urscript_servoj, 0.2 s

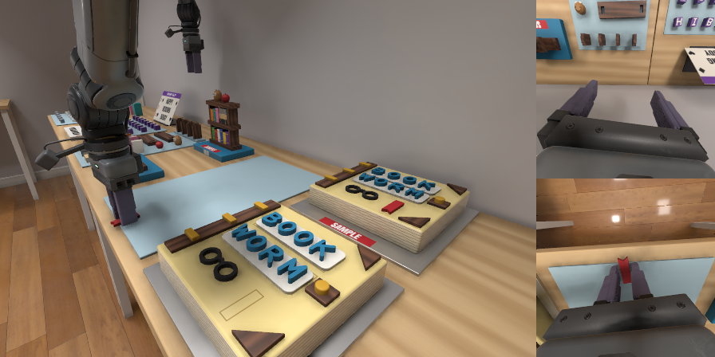R joints 36 66 -122 125 -11 -54 95, 75 -271 20, 0 0 -100, -29 96 0, 23. L joints -48 129 19 110 -49 12 138, 430 405 267, 0 0 -100, 0 100 0, 94. Torso joints 771. Base. Camera 89 -811 287, 45 80 -39, 87 -50 -1
servoj([0.6319, 1.1440, -2.1272, 2.1849, -0.1923, -0.9474, 1.6553]) # right
rq_move(194) # right
servoj([-0.8377, 2.2470, 0.3295, 1.9270, -0.8488, 0.2075, 2.4009]) # left
rq_move(0) # left
set_torso([0.771])
set_base([0.000, 0.000, 0.0000])

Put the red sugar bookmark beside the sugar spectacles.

rq_move(222) # right
set_base([0.000, 0.000, -0.0001])
